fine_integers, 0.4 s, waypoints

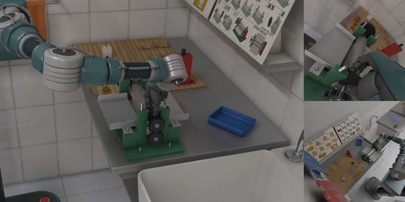R 454 -375 997, 0 0 -100, 5 100 0, 25, tips 15 27 124, 24 66 125, 6 66 125, -10 40 63, -21 40 57. Base. Camera -12 -1479 1739, 33 79 -51, 93 -35 6
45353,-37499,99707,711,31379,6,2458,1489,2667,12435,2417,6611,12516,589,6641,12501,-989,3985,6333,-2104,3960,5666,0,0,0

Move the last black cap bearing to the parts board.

45353,-37499,102707,707,31374,12,969,1601,4254,12009,2301,5715,12330,554,6025,12272,-989,3997,5979,-2111,4065,5400,-53,17,-6
